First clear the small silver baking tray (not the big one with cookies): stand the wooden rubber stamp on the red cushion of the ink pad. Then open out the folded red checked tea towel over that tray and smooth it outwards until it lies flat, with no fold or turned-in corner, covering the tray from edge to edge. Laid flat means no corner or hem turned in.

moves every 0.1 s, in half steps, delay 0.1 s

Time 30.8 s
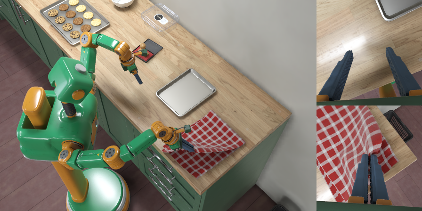C556 R525855429557582507504506400003e447822402 L466855526524597509535500406060e410812547

R450486564515506512500
R443506571518510517500
R439520576518512522500
R437526577517514523500
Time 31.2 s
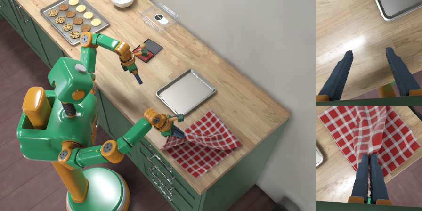C556 R514853444549586513497517401003e446818406 L466855526524597509535500406060e410812547

R438528579514514522500
R437530577512514523500
R438532574510514524500
R444534566507510519500
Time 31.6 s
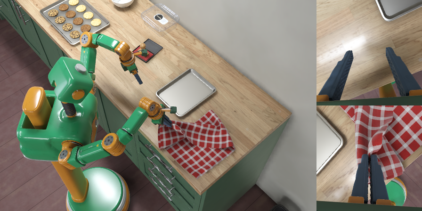C556 R501859462536592516482524405003e447818414 L466855526524597510535500406060e410812547

R450538555505508516500
R454544543503504512500
R456548535502500511500
R460550530501500509500
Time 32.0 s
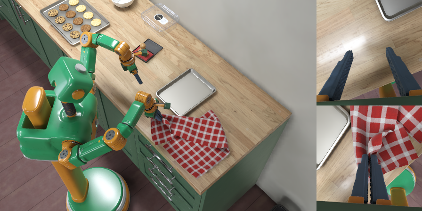C556 R491868474527595517475524406003e447821421 L466855526524597509535500406060e410812547

R463548528501500509500
R467544523500498507500
R473540517499498506500
R485530510
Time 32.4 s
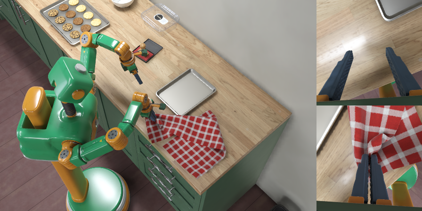C556 R483878480521596516474522406003e448825424 L466855526524597509535500406060e410812547

R492520503501500502500
R496510498
R498504497
hold
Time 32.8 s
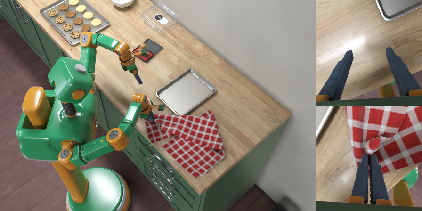C556 R482882481520597516474521406003e449827424 L466855526525596509535500406060e410812547

hold
R499502498500500500506
hold
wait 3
R496500498500500500497
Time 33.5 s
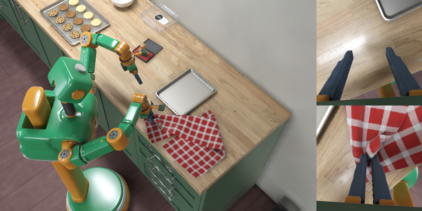C556 R482882481520597516474521406009e449827425 L466855526524597509535500406060e410812547

R496498498
R496498498500500500505
R497500499500500500517
hold
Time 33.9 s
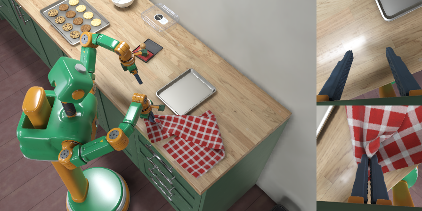C556 R482882481520597516474521406004e449827424 L466855526524597509535500406060e410812547

R496500498
hold
hold
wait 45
R498494497500500500509
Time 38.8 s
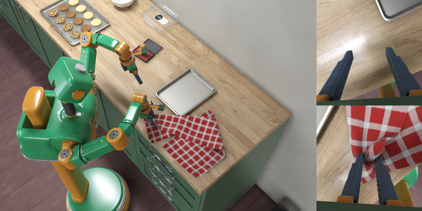C556 R482882481520597516474521406021e449827425 L466855526524597509535500406060e410812547

R498486497
R498470497
R501448494
R511440484501498497500
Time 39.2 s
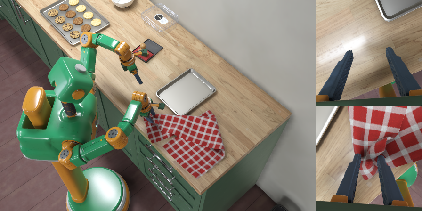C556 R482877481520597516474521406030e448825425 L466855526524597509535500406060e410812547

R524444466501496494500
R537452446499494491500 L498498497
R549460431495492489500
R557466424494490487500
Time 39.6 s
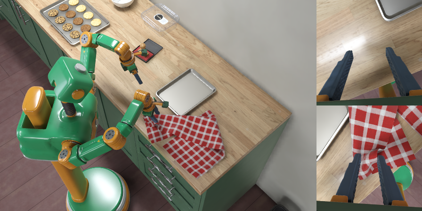C556 R489865472524596517478522405030e447821422 L466855526524597509535500406060e410812547

R559468421493490485500
R559470418492492484500 L501502487500504500500
R559476421489492483500 L507506470498512501500
R559492421489492483508 L514512451499520503496
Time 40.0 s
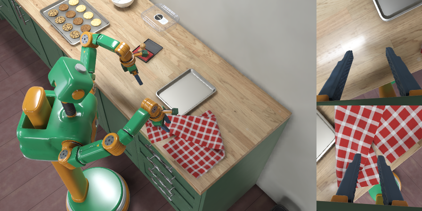C556 R504858453534593514489518402030e447819414 L467856523524597508531500405060e411811546

R559514421491492482500 L522518437499526503500
R562530419490492480513 L526522425499530503497
R559538421489492479500 L526524420498532504500
R557540422487494480508 L526522420498532504497e557492467
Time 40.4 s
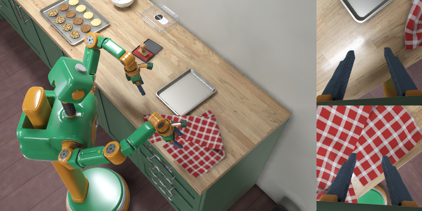C556 R516862438543590511496513401047e448822407 L472860509523597505513502401054e417806540

R558540423486494481500 L527522422498532504500e567508472
R554538428486494481505 L528524424498534504500e572518472
R544534439485496483500 L528522421498534504500e571524467
R530524458489498490500 L525520427497530502496e565528464
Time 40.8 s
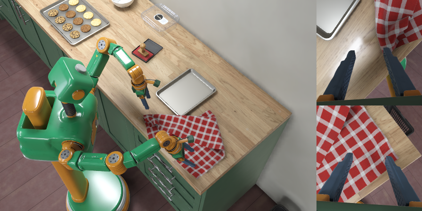C556 R529871422554584504503504400060e449828399 L478865492519598499488502401051e431806533

R512510481 L520518438498526501500e556532469
R499502498498500497500 L513512457498518501500e547536480
L504504481e525524494
L501500497
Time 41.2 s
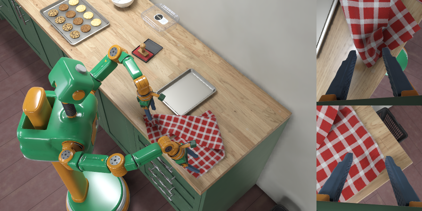C556 R532873418557582502504500400060e450831399 L482869480516599496472501404047e444813526

hold
R497500499
hold
hold
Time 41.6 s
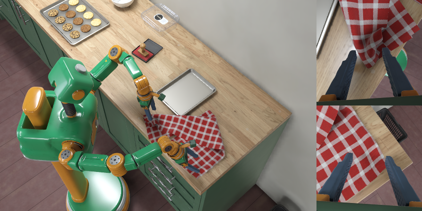C556 R532873418557582502503500400060e450831399 L483869480517598496472500404047e444813526

hold
hold
R496500500 L498500501
hold
R496500500
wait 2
R497508502 L500510496502516499497
